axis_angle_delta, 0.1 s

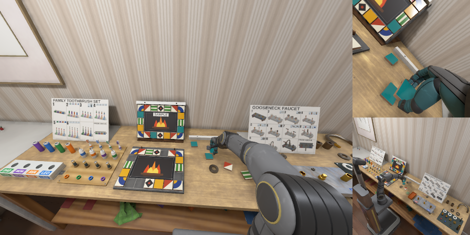R 506 -18 82, 2 0 -100, 100 3 2, 39, tips 13 14 104, 18 65 105, 3 65 105. Base. Camera 28 165 615, 83 6 -55, 7 -100 0

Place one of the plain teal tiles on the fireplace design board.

position: -1.6 6.7 0.1; rotation: 0.98 0.08 -0.16 0.3; gripper: 2.4; thumb: 0.1 1.8 -0.4; index: 0.0 -1.2 -0.2; middle: 0.0 -0.6 -0.1
base: 0.0 0.0 0.0
